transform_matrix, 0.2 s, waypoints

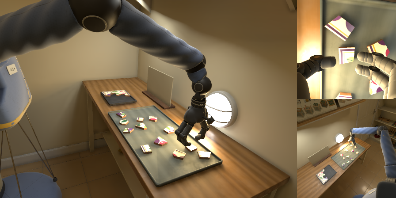R 911 -455 44, 1 0 -100, -98 -21 0, 41, tips 0 -33 159, 15 31 160, -15 31 160. Base. Camera 472 -1061 519, 32 87 -37, 95 -31 7
matrix: 0.211 -0.977 0.006 0.911 -0.977 -0.211 -0.005 -0.455 0.006 -0.005 -1.000 0.044; gripper: 0.041; thumb: 0.000 -0.033 0.159; index: 0.015 0.031 0.160; middle: -0.015 0.031 0.160
base: 0.000 0.000 0.000

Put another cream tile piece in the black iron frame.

matrix: 0.212 -0.977 0.004 0.911 -0.977 -0.212 -0.003 -0.455 0.004 -0.004 -1.000 0.042; middle: -0.015 0.030 0.160
base: 0.000 0.000 0.001
